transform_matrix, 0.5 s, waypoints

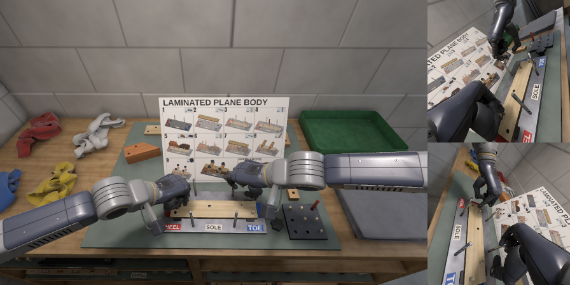R 424 -82 116, 10 1 -99, 56 83 6, 11, tips 17 28 107, 17 66 108, 6 44 74, -10 40 66, -22 39 59. L 405 88 83, 8 -14 -99, -71 69 -15, 0, tips 21 -44 80, 17 -48 125, 6 -43 74, -10 -41 66, -22 -39 60. Base. Head 0 46. Camera 114 0 645, 69 0 -72, 0 -100 0
right matrix: -0.824 0.558 0.102 0.424 0.561 0.828 0.008 -0.082 -0.080 0.063 -0.995 0.116; gripper: 0.011; thumb: 0.017 0.028 0.107; index: 0.017 0.066 0.108; middle: 0.006 0.044 0.074; ring: -0.010 0.040 0.066; little: -0.022 0.039 0.059
left matrix: -0.703 -0.707 0.076 0.405 -0.710 0.691 -0.139 0.088 0.046 -0.151 -0.987 0.083; gripper: 0.000; thumb: 0.021 -0.044 0.080; index: 0.017 -0.048 0.125; middle: 0.006 -0.043 0.074; ring: -0.010 -0.041 0.066; little: -0.022 -0.039 0.060
base: 0.000 0.000 0.000
head: -0.001 0.802

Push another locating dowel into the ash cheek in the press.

right matrix: -0.505 0.862 0.031 0.418 0.863 0.506 -0.006 -0.198 -0.021 0.023 -1.000 0.108; gripper: 0.012; thumb: 0.017 0.029 0.107; index: 0.018 0.067 0.108; middle: 0.006 0.044 0.075; little: -0.021 0.039 0.060
left matrix: -0.797 -0.600 0.063 0.422 -0.602 0.783 -0.156 0.093 0.044 -0.162 -0.986 0.084; thumb: 0.021 -0.045 0.081; middle: 0.007 -0.043 0.075; ring: -0.010 -0.040 0.066
